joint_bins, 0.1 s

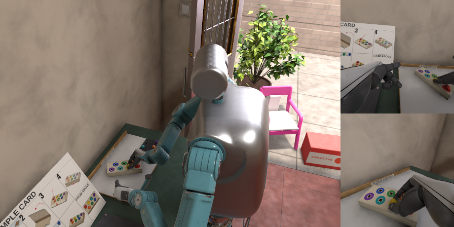R joints 47 18 -91 101 -9 -101 161, 462 -71 53, 58 28 -77, 44 -90 0, 3, tips 16 32 124, 16 57 126, 6 44 66. L joints 4 48 -39 128 3 -41 95, 392 122 104, 17 -68 -71, -97 -24 0, 0, tips 52 -87 90, 16 -57 126, 6 -44 74. Torso joints 319. Base. Camera -14 894 1117, 22 -79 -58, -96 -28 1

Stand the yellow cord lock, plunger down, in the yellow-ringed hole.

125 128 131 128 125 128 125 5 128 126 128 128 130 128 128 128 128 128 128 128 128 128 128 128 0 128 128 128 128 128 128 128 128 128 128 128 128 128
